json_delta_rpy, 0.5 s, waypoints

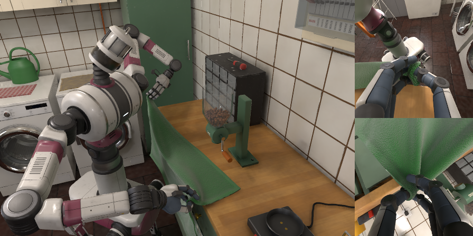R 604 -158 911, 37 76 -54, -61 64 47, 0, tips 0 -5 145, 23 -6 143, 0 13 149, -23 -5 144. L 65 409 994, -40 -67 -62, -73 64 -23, 0, tips 0 4 142, 23 -3 144, 0 -14 148, -23 -3 144. Camera 920 -774 1640, -43 76 -49, 88 47 -6

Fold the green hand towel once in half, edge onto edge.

{"right": {"position": {"x": 0.3, "y": 1.0, "z": 0.0}, "rotation": {"roll": 0.0, "pitch": 0.1, "yaw": 0.1}, "thumb": {"thumb_x": 0.0, "thumb_y": 14.7, "thumb_z": -7.9}, "index": {"index_x": 0.0, "index_y": -0.7, "index_z": -0.4}, "middle": {"middle_x": 0.0, "middle_y": -14.6, "middle_z": -5.4}, "ring": {"ring_x": 0.0, "ring_y": -0.4, "ring_z": 0.1}}, "left": {"position": {"x": -0.6, "y": -0.7, "z": 1.0}, "thumb": {"thumb_x": 0.0, "thumb_y": -7.6, "thumb_z": -3.9}, "index": {"index_x": 0.0, "index_y": 0.5, "index_z": -0.8}, "middle": {"middle_x": 0.0, "middle_y": 12.1, "middle_z": -4.3}, "ring": {"ring_x": 0.0, "ring_y": 1.1, "ring_z": -0.5}}}
